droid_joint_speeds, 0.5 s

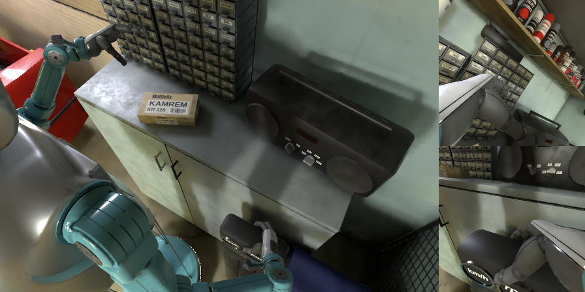R joints -13 16 44 76 74 -78 -48, 259 -415 1053, 3 59 -81, 100 1 4, 79, tips 13 1 124, 21 95 125, 4 95 126. L joints 20 26 -6 127 64 -50 61, 443 94 1520, 11 -98 -14, -97 -8 -21, 96, tips 15 12 123, 21 -106 124, 4 -106 125. Torso joints 663. Camera 11 -475 2019, 44 31 -84, 52 -85 -4

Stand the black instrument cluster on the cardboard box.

[-0.15, -0.06, 0.09, 0.93, -0.03, -0.30, 0.74, 0.33, 0.003, 0.001, 0.000, 0.000, 0.000, 0.000, 0.000, 0.000, 0.000, 0.01, 0.00, 0.00, 0.00, 0.00, 0.00, 0.00, 0.00, 0.000, 0.000, 0.000, 0.000, 0.000, 0.000, 0.000, 0.000, 0.000, -0.001]
